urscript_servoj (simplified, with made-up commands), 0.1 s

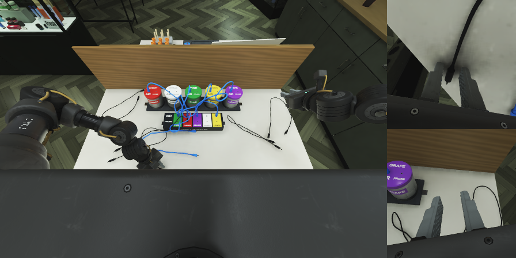R joints 84 81 -102 132 -29 -46 -85, 517 -419 269, 80 0 -60, 19 -95 25, 28. L joints 68 36 -125 126 -41 -27 37, 236 174 15, -20 -29 -94, 81 -59 1, 24. Torso joints 831. Base. Head 0 63. Camera 113 0 707, 46 0 -89, 0 -100 0
right: servoj([1.4684, 1.4113, -1.7779, 2.2968, -0.4997, -0.8104, -1.4820])
right: rq_move(191)
left: servoj([1.1849, 0.6334, -2.1855, 2.1999, -0.7072, -0.4669, 0.6501])
left: rq_move(198)
set_torso([0.831])
set_base([0.000, 0.000, 0.0000])
set_head([0.0005, 1.0971])

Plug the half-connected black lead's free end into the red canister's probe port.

left: rq_move(254)
set_base([0.000, 0.000, 0.0003])
